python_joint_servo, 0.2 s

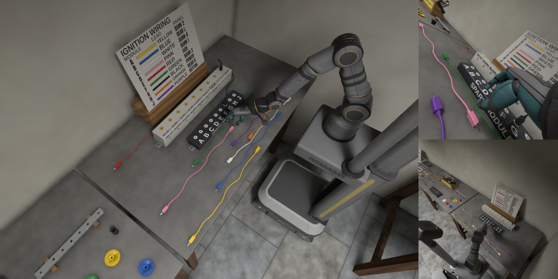R joints -12 25 16 127 -14 -30 11, 466 261 935, 23 32 -92, 82 45 36, 16, tips 13 20 104, 13 59 105, 6 37 62. Torso joints 579. Base. Camera 159 859 1873, 30 -43 -85, -81 -59 1
arm.servo_j([-0.204, 0.440, 0.272, 2.222, -0.243, -0.525, 0.194])
arm.gripper.move(0.016)
arm.move_thumb(0.013, 0.020, 0.104)
arm.move_index(0.013, 0.059, 0.105)
arm.move_middle(0.006, 0.037, 0.062)
torso.move(0.579)
base.move(0.000, 0.000, 0.000)

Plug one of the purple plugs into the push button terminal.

arm.servo_j([-0.148, 0.438, 0.326, 2.262, -0.225, -0.539, 0.346])
arm.move_thumb(0.013, 0.019, 0.104)
arm.move_index(0.013, 0.060, 0.105)
arm.move_middle(0.006, 0.036, 0.062)
